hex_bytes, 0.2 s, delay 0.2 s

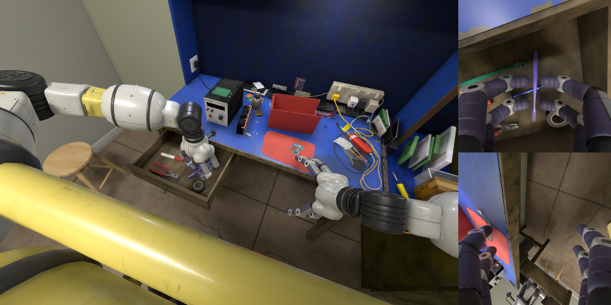R 306 681 364, -20 77 61, -20 58 -79, 202, tips 30 -117 234, 29 117 235, -29 117 235, -29 -116 235. L -140 752 500, 0 100 0, 74 0 -67, 21, tips 29 23 210, 29 -23 210, -29 -23 210, -29 23 210. Camera 1403, 0 78 63, 100 0 0

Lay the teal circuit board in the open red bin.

8008008008008008000008008008008008008008008008008008008007FB80063E800800800E4E800800800800800800800800800800800800
